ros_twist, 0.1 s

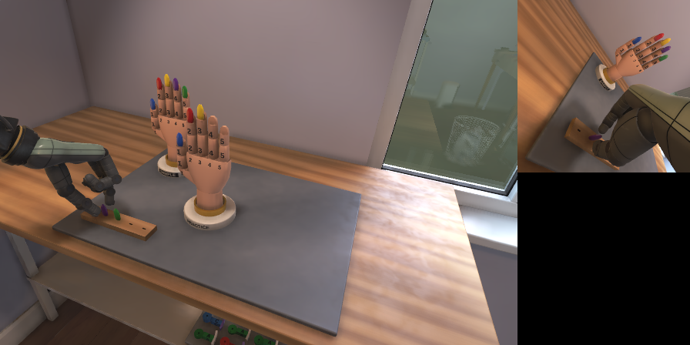R 560 77 815, 5 -35 -93, 99 -11 9, 5, tips 19 39 148, 21 73 150, 8 52 90, -13 49 80. Base. Camera 220 -391 1206, 80 32 -52, 40 -91 6

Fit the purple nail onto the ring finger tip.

twist: {linear: {x: 0.000, y: 0.000, z: 0.000}, angular: {x: 0.00, y: 0.00, z: 0.00}}
gripper: {position: 0.000}
thumb: {thumb_x: 0.000, thumb_y: 0.015, thumb_z: 0.000}
index: {index_x: 0.005, index_y: -0.015, index_z: 0.000}
middle: {middle_x: 0.000, middle_y: 0.000, middle_z: 0.000}
ring: {ring_x: 0.000, ring_y: 0.000, ring_z: 0.000}
cmd_vel: {linear: {x: 0.000, y: 0.000}, angular: {z: 0.00}}
